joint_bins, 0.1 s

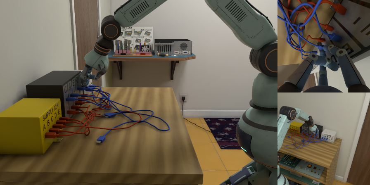R joints 5 28 87 -20 29 15, 637 -100 914, 44 -21 -87, 89 -2 45, 18, tips 0 28 102, 9 2 147, -13 3 151. Torso joints 185. Base. Camera 405 944 1160, 2 -96 -26, -100 -2 -1

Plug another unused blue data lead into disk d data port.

128 128 128 128 128 128 5 128 128 128 128 128 128 128 128 128 128 128 128 128
